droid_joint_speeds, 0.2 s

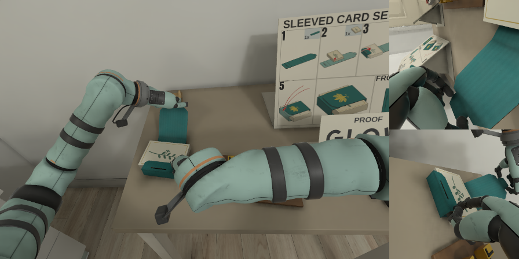R joints 105 18 -81 105 70 -80 99, 420 179 28, 4 5 -100, 72 69 6, 0, tips 28 66 80, 24 93 102, 5 34 54. L joints 41 52 2 105 91 -78 -49, 625 293 90, 73 11 -67, -16 99 0, 22, tips 13 -15 91, 14 -61 92, 5 -37 54. Torso joints 132. Base. Head 22 30. Camera 224 35 439, 63 32 -70, 36 -93 -10

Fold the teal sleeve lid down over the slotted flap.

[0.00, 0.00, 0.00, 0.00, 0.00, -0.01, 0.01, 1.00, 0.000, 0.000, 0.000, 0.000, 0.000, 0.000, 0.000, 0.000, 0.000, 0.44, 0.11, -0.37, -0.64, 0.51, -0.38, 0.23, 0.91, 0.000, 0.000, 0.000, -0.004, -0.005, 0.002, 0.000, 0.000, 0.000, 0.000, 0.000, 0.000, 0.00, 0.00, 0.00]
